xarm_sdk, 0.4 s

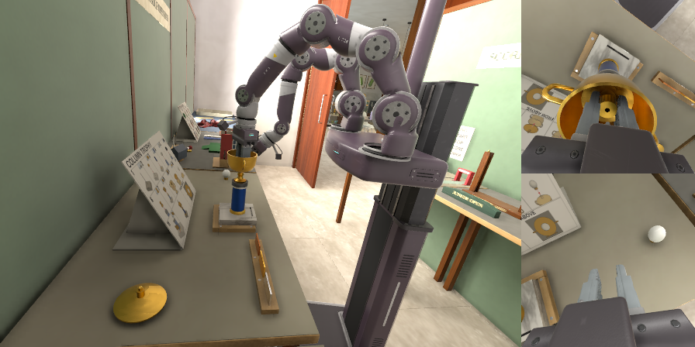R 459 -235 157, 65 -7 -75, -11 -99 0, 24. L 449 22 223, 0 0 -100, -51 86 0, 25. Base. Camera 389 858 484, -1 -94 -33, -99 -3 11
right.set_servo_cartesian([458.8, -234.9, 156.7, -179.8, -41.1, -6.2])
right.set_gripper_position(219)
left.set_servo_cartesian([449.1, 21.8, 223.4, -179.9, -0.4, -149.2])
left.set_gripper_position(223)
base.move(0.0, 0.0, 0.0)

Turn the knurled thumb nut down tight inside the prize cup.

right.set_servo_cartesian([459.2, -234.5, 156.6, -180.0, -41.0, -6.1])
left.set_servo_cartesian([450.4, 23.5, 222.4, -180.1, 0.1, -189.9])
left.set_gripper_position(0)
base.move(0.1, 0.0, 0.0)
